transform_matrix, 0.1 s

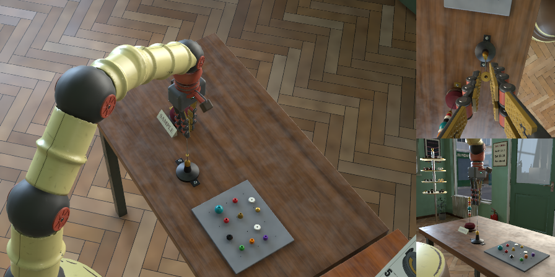R 642 58 233, -1 0 -100, -97 23 1, 14. Camera -192 -575 1602, 49 33 -81, 58 -82 2
matrix: -0.227 -0.974 -0.009 0.642 -0.974 0.227 0.003 0.058 -0.001 0.010 -1.000 0.233; gripper: 0.014

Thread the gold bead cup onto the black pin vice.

matrix: -0.228 -0.974 -0.007 0.643 -0.974 0.228 0.004 0.058 -0.002 0.007 -1.000 0.200; gripper: 0.000
